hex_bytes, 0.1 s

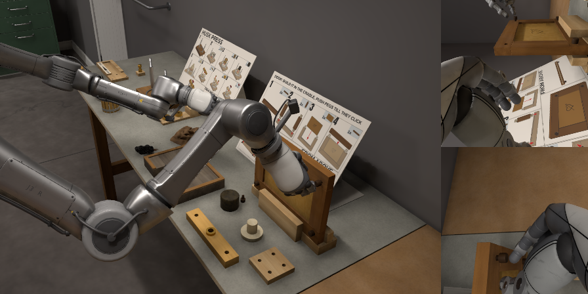R 198 557 763, 47 59 66, 33 57 -75, 10, tips 15 32 134, 17 70 135, 7 47 80, -11 43 71. L 36 617 1159, 87 46 17, -36 37 86, 54, tips 13 -16 134, 25 -85 135, 6 -86 135, -11 -87 131. Base. Camera 791, 0 53 85, 100 0 0

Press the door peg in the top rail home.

813808819800800800E5B8008008008008008008008008008008008008008008008008008007B5800800800800800800800800800800800800800800800
